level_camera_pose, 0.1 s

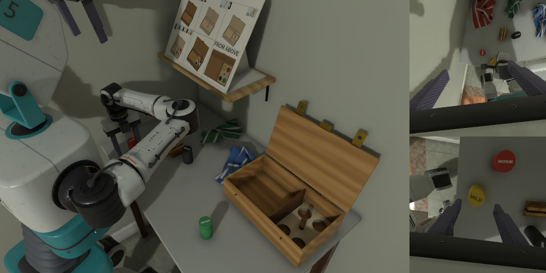R -334 715 782, 0 100 -1, 81 1 58, 70. L -389 290 878, 10 98 14, 82 0 -57, 128. Base. Camera 818, -4 64 77, 100 5 0
R417679445500600499581501558070 L403573470510598514582500443128 B500500500

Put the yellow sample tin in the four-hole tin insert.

R414679447500600500581500558070
